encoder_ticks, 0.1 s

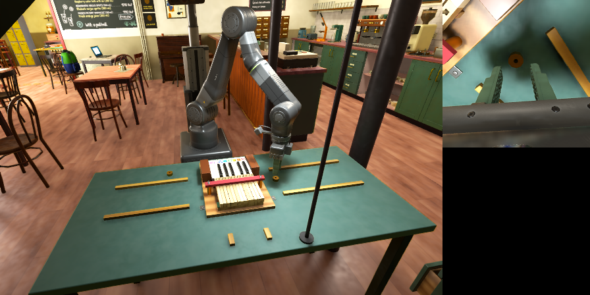R joints -43 36 97 0 47 -12, 428 253 806, 0 -1 -100, -82 57 0, 38. Torso joints 355. Base. Camera 1131 -67 1323, -86 13 -49, 16 99 -3
1559,2458,3151,2045,2585,1908,38,355,0,0,2048

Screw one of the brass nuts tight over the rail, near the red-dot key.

1559,2464,3154,2045,2577,1908,38,354,0,0,2048
